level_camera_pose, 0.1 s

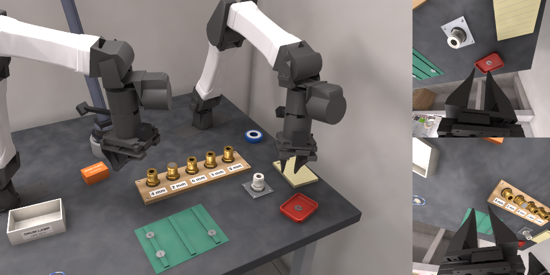R -197 483 629, 4 100 -2, 41 0 91, 28. L 191 517 650, -3 96 -27, 100 1 -9, 26. Camera 607, 0 55 83, 100 1 0
R451621407504600498541500591028 L548629412497596473600501491026

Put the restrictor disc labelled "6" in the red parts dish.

L547627414
